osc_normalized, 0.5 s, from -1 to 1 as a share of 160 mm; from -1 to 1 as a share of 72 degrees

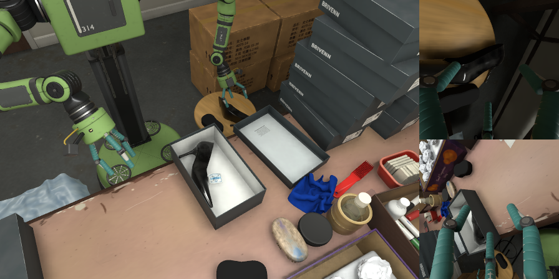R 576 -95 992, 59 25 -77, -2 -95 -32, 70. L 213 490 623, 52 17 -84, 52 71 47, 102. Camera 1013 -82 1594, -53 29 -80, 47 88 0

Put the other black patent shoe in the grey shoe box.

[0.000, 0.000, 0.000, 0.000, 0.000, 0.000, -0.38, -0.006, 0.037, -0.410, -0.002, 0.000, 0.027, -1.00]
